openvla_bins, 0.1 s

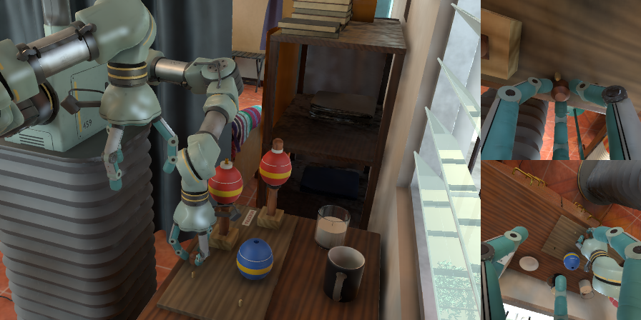R -182 12 721, -5 90 44, 30 -41 86, 96, tips 0 -56 146, 48 28 146, -49 28 147. L -106 221 984, -5 90 43, 49 40 -77, 26, tips 0 21 146, 18 -11 146, -18 -10 146. Base. Camera 1570, 5 -90 -44

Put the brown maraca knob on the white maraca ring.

128 128 128 128 128 128 173 128 128 128 128 128 128 128 128 128 128 128 128 128 128 128 13 128 125 127 124 131 126 132 130 126 128 128 128
